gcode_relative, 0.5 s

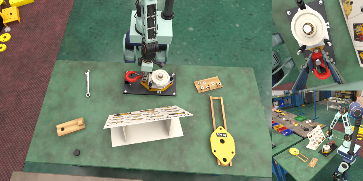R 328 1 100, 0 -8 -100, 100 -2 0, 33. Base. Camera 918 6 1096, -44 -5 -90, -6 100 -2

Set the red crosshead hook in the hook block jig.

G91 G1 X-0.2 Y-0.4 Z-20.6 A0.0 B0.0 C0.0 S21.4
